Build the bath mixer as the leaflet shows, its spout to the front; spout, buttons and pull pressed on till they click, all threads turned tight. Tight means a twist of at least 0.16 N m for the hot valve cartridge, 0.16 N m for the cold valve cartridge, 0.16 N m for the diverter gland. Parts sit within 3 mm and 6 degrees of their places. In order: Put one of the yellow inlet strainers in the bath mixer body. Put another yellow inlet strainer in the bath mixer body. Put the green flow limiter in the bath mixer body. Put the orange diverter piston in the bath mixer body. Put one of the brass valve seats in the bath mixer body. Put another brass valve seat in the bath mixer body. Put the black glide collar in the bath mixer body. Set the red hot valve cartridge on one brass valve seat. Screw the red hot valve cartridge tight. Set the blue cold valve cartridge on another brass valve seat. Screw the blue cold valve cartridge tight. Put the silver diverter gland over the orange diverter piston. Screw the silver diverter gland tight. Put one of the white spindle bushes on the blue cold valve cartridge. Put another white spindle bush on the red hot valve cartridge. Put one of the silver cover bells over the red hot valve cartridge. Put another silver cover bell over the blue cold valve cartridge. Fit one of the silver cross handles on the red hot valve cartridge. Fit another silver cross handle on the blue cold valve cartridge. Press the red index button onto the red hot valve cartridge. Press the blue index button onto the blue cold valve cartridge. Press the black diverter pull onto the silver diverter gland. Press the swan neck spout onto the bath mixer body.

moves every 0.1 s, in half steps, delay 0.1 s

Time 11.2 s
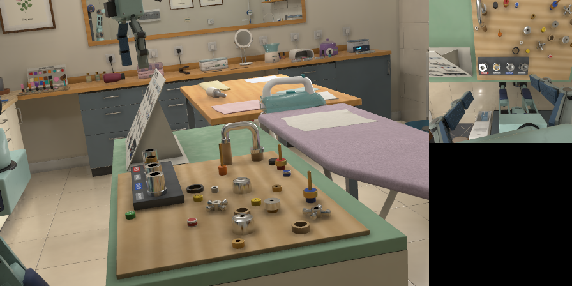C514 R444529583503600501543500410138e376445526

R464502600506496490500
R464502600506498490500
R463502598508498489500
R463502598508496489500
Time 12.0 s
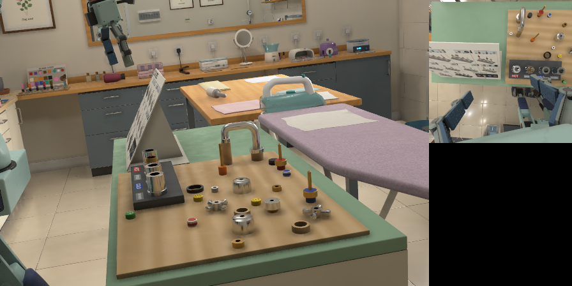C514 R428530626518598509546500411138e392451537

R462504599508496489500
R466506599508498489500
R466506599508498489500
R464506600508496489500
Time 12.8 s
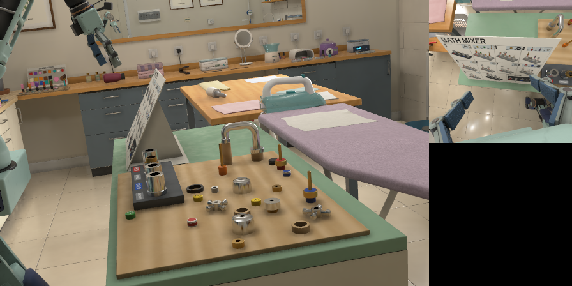C514 R413533666532593517549499413138e396464568

R492506523
R498504508
hold
hold
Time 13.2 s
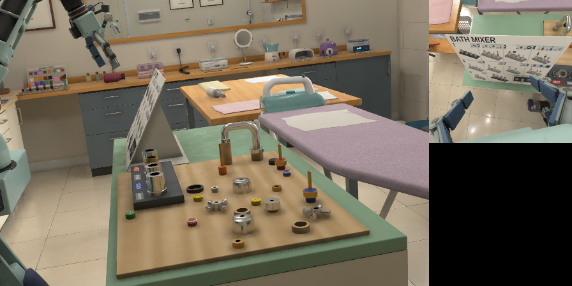C514 R411534671533593518550500413138e396466571

hold
hold
hold
hold
R510504481500500500460
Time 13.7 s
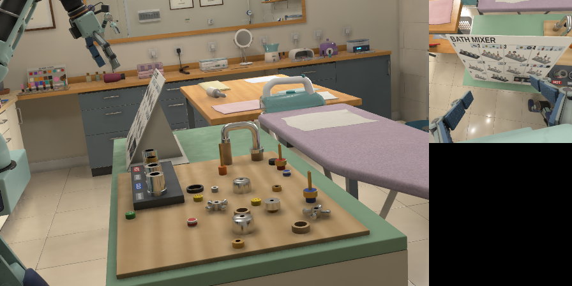C514 R411534671533593519550500413138e396465570

R524508457499500503460
R536518429498500505460
R545528413497500506460
R549534406495500507460e514472426
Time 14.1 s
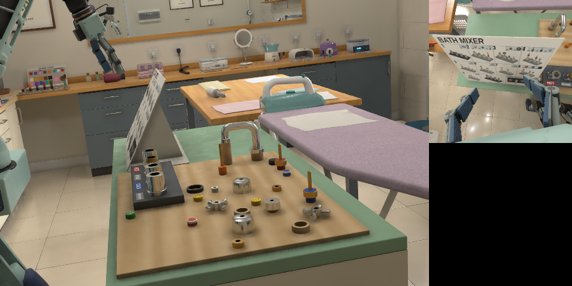C514 R418538657530594518550500413101e397459558

R549534406495500507460e511478430
R550536405495500507460
R549536406495500507471
R549538406495500507500
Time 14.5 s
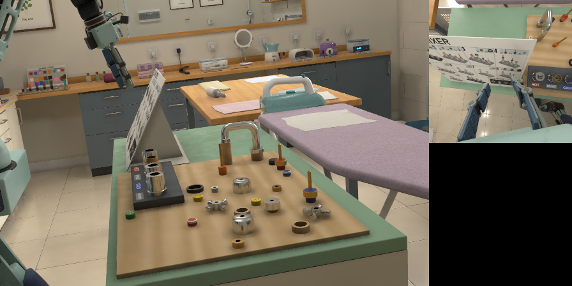C514 R429546637525596515550501413043e398454543

R549540406493500508500
R548540405493500508500e503492452
R547538407495502507500e504494454
R549540406495502507500e504498459
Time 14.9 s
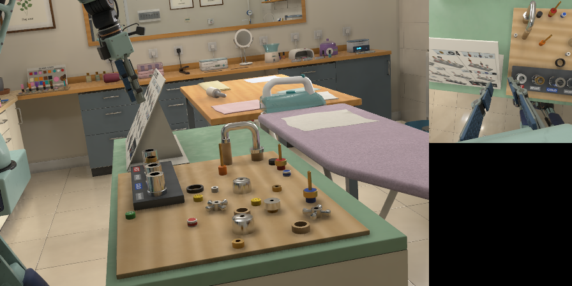C514 R439554617520597512550501413043e398452532

R549540406494500506500e508500461
R547540407494500506500
R548542405495500507500
R549542406495500507500
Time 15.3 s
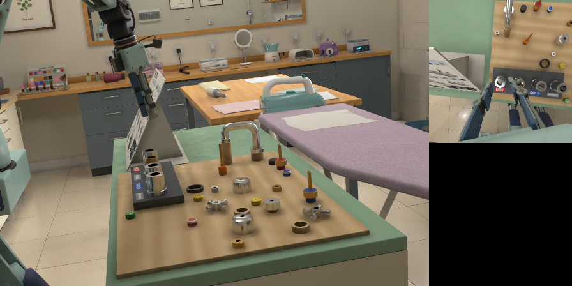C514 R450563597515599509550501413043e400452524

R549542406495500507500
R548544409495500507500
R547544407494500506500e533522461
R547546407494500506500e536526457
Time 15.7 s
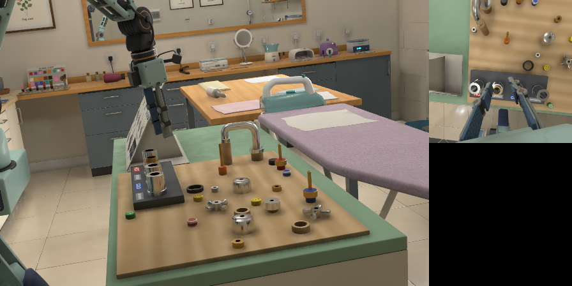C514 R460573576509599506550500414043e406456515

R545546408495500507500
R546548410495500507500
R547548412496500505500
R546552410496500505500
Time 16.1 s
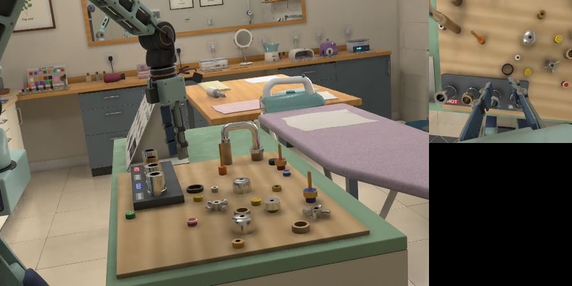C514 R470583557503600503550501414043e414463507

R545554413494500506500e540540461
R536548429e534538467
R525542447497500502500
R515530469
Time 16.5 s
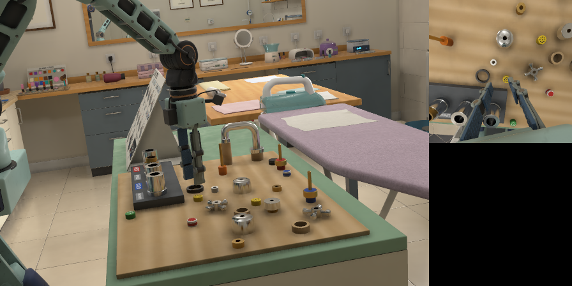C514 R478593541500600501550501414043e422471499

R507522487
R503512496
hold
hold
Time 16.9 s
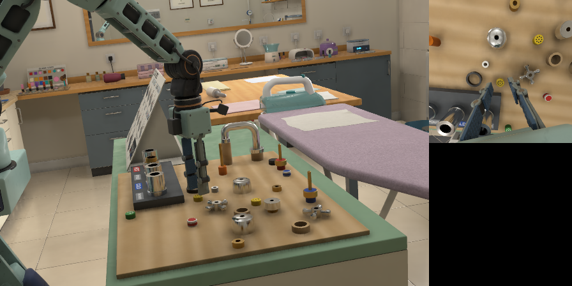C514 R479597540500600500550500414043e423473499

hold
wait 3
R498508501
R498516501
R498522501
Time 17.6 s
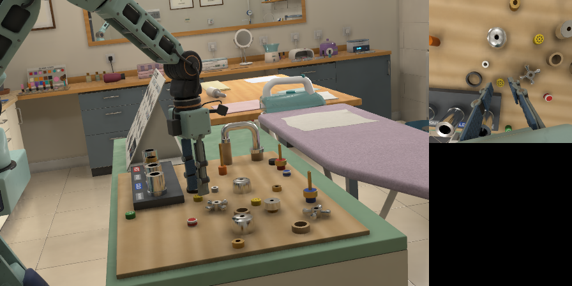C514 R479598540500600500550500414043e424473499

R497520499
hold
R500504500
hold
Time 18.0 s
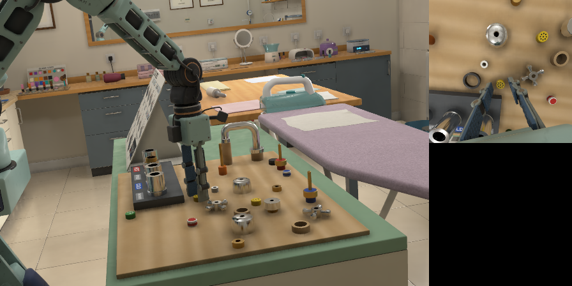C514 R479601540500600500550500414043e425474499

R500500500500500500471
hold
hold
hold
hold
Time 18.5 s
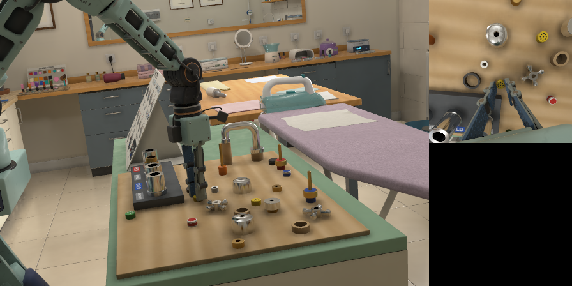C514 R479601540500600500550500414022e425474499

hold
hold
hold
R498480508
R490460519
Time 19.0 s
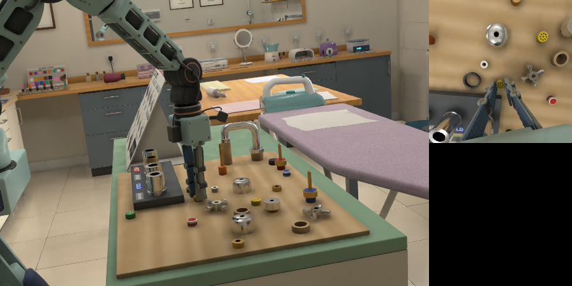C514 R479599540500600500550500414022e425473500

R478448542
R464448563
R459450578
R455456583e482476533
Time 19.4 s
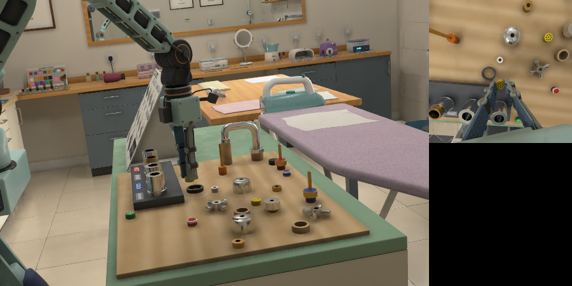C514 R472588553501600500550499414022e419466506

R454462585
R453466588
R452472586
R453474588
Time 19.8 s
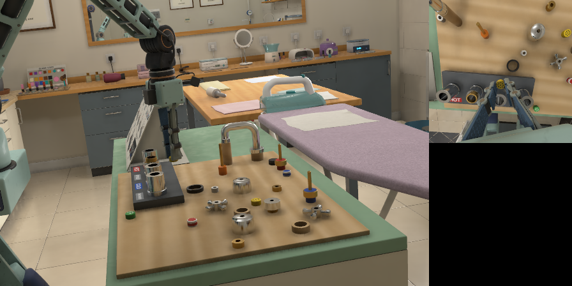C514 R462581571501600499550499414022e415462515

R451476589
R451480589e499500539
R451486592
R455494587
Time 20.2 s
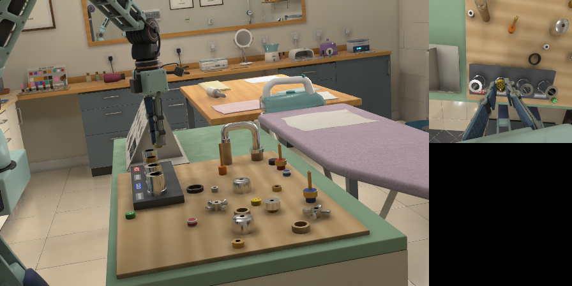C514 R451577590500600499550499414022e415461525

R461504574
R469514556
R484518532503502501500
R492518514
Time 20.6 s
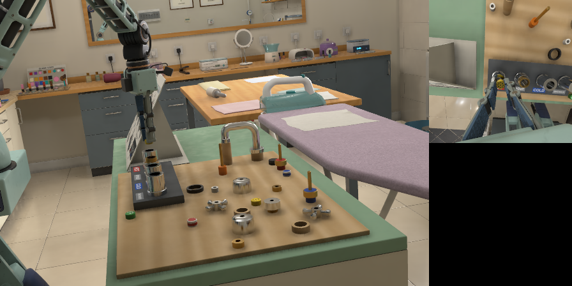C514 R444579603500600499550499413022e416463533

R497510504
hold
hold
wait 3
R501508497
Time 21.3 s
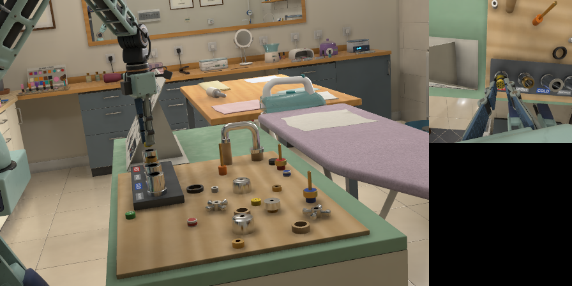C514 R444580603500600500550500413022e417464534

R503516496
R501520497
R500518500
R500510500
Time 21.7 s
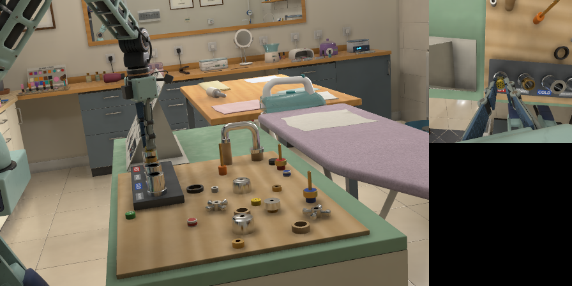C514 R444584603500600500550500413022e418465534

hold
hold
R500500500500500500513
hold
hold
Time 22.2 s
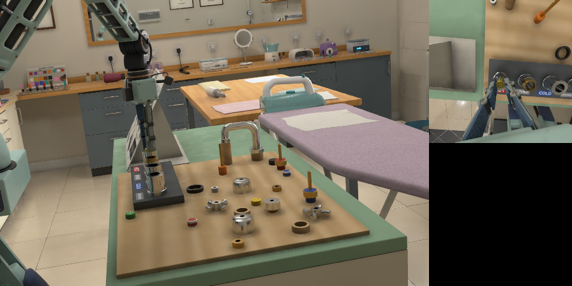C514 R444584603500600500550500413024e419465534

hold
hold
hold
hold
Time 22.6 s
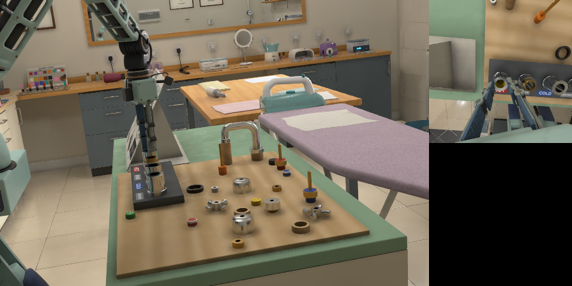C514 R444584603500600500550500413035e419465534

R510486490500500500508
R522474474500504500500
R542478449500512500500e496492461
R561488429500518500500
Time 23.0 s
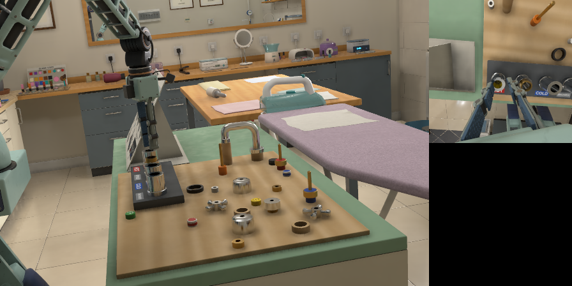C514 R447581599500600500548500412043e417463530

R573498418500520500500
R574500415500520500500
R570504415500520500500
R570506415500520500500
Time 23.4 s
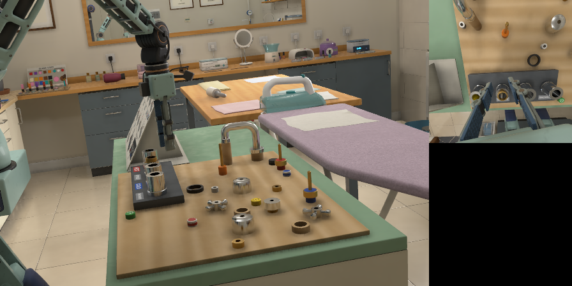C514 R463580582500600500534501406043e418464521

R570508417500518500500e517516461
R570510417497520499500e521520463
R570512417497520499500
R570512420499520498500
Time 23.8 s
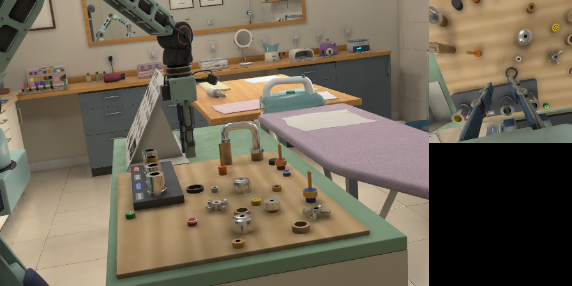C514 R478582564499600500520500402043e422468513

R570514417499520498500
R570516415500520500500
R570520417500520500500
R571522419499520498500e529540470
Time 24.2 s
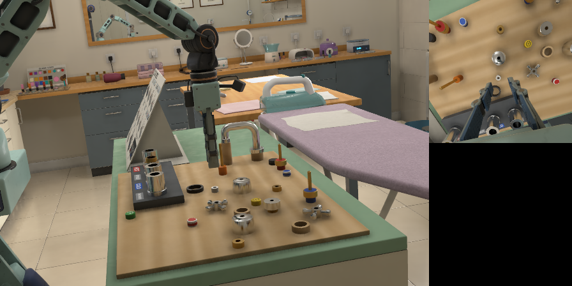C514 R493585546499600501505501400043e428474506

R570526420499520498500
R566528422499518498500
R553532436499516498500
R539532455499512498500
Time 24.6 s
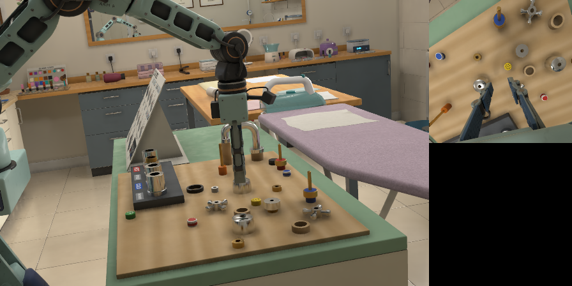C514 R508591529499600501491500400043e435485501

R524528473
R512520489
hold
R500502500
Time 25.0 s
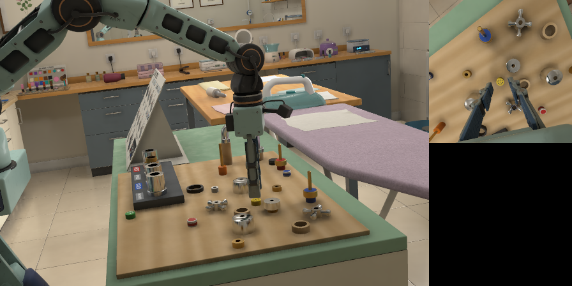C514 R513596524499600500487500401043e437489501

R500500500
hold
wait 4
R499510503
R499518503
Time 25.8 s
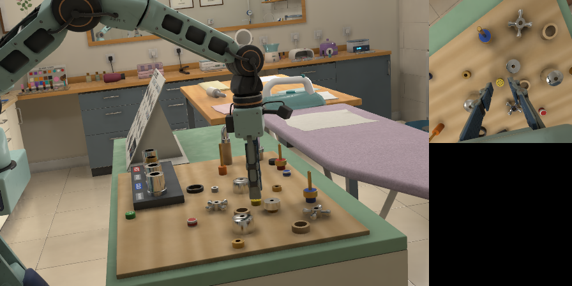C514 R513596524500600500487500401043e437489501

R499522503
R498520501
R500512500
R500504500
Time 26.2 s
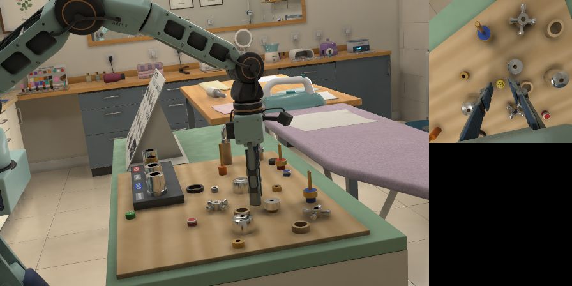C514 R512601524500600500487500401043e438490501

R500500500
R500500500500500500471
hold
hold
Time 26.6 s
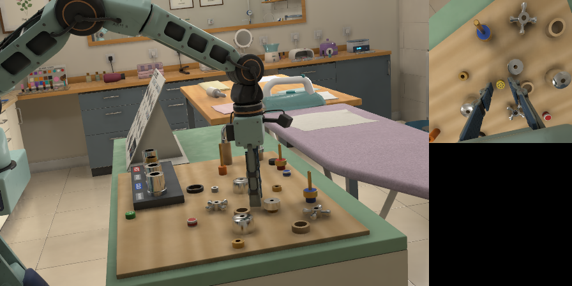C514 R512601524500600500487500401038e438490501

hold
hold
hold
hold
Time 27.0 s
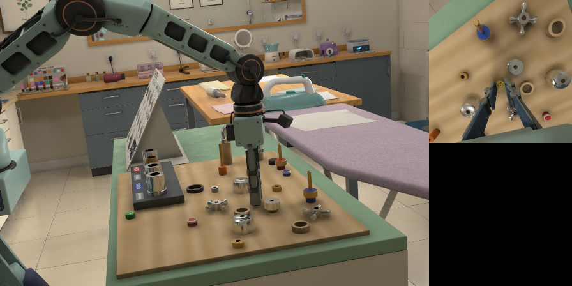C514 R512601524500600500487500401022e438490501

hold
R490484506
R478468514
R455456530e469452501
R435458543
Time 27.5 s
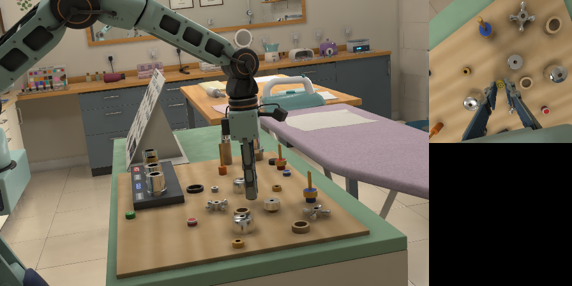C514 R507595528500600500487500401022e434484501

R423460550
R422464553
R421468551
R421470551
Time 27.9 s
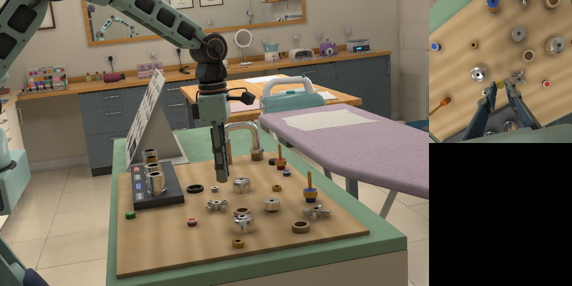C514 R491588538501600500487500401023e424471505

R420472554
R418474555e453458519
R418476555e453462519
R420478554e454464524
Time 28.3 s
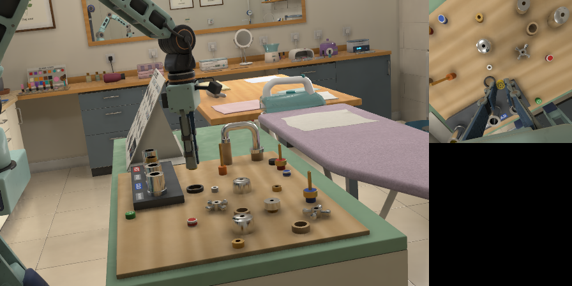C514 R473582550501600500487500401022e413461510

R418482558e453468526
R420486554501500502500e456472524
R430492543
R448498534
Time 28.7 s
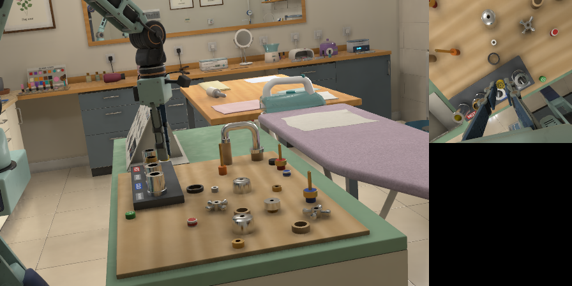C514 R456579561501600500487500401022e403454516

R467506523
R483510514
R494508506
hold
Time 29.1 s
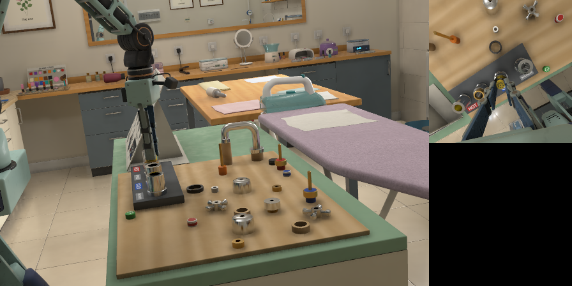C514 R451580564500600500487500401022e402454518

hold
R500500500
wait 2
R499508498
R498516497
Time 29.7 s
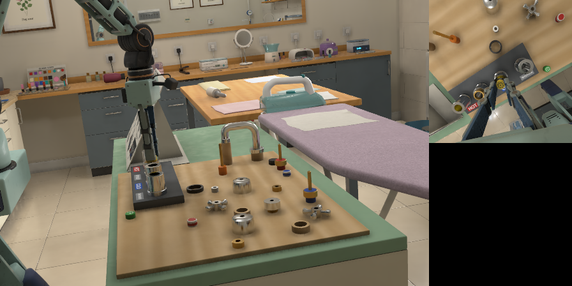C514 R451581564500600500487500401022e403454518

R498520497
R499516498
R500510500
hold
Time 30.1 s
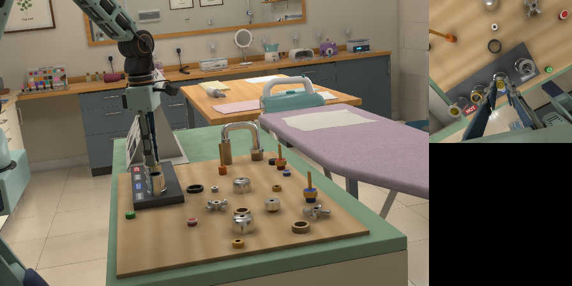C514 R451584563500600500487500401022e405455518

hold
hold
R500500500500500500513
hold
hold
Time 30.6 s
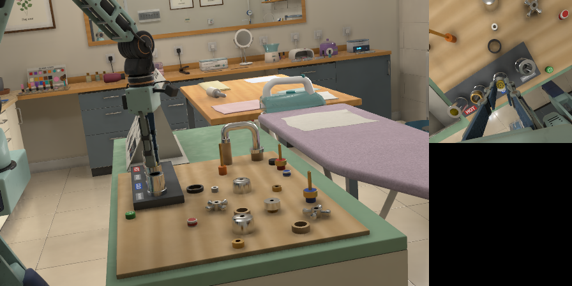C514 R451584563500600500487500401028e405455518

hold
hold
hold
hold
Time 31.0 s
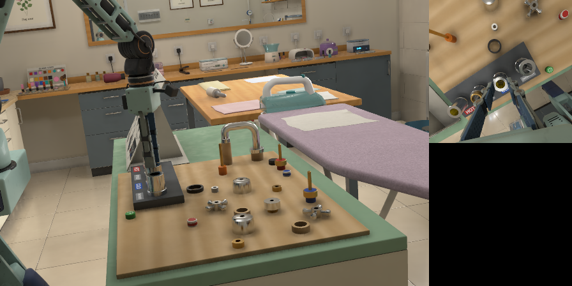C514 R451584563500600500487500401035e405455518

hold
R499484494500496500508
R495472482500488500500
R488472458500478500500
R484482438500470500500
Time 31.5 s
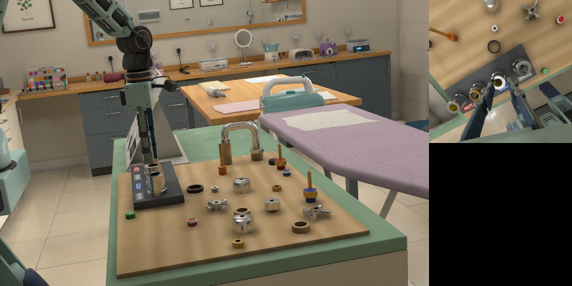C514 R450580559500600500496500400035e399452516

R481494428500466500500
R479502425500466500500
R480508427498466501500e469492474
R481514428498466501500
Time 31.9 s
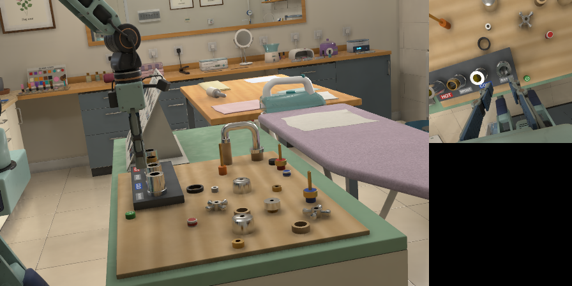C514 R445580543500600500522500402043e390449511

R481522428498466501500
R480528431500466500500
R483538436498464501500
R485546444498466501500
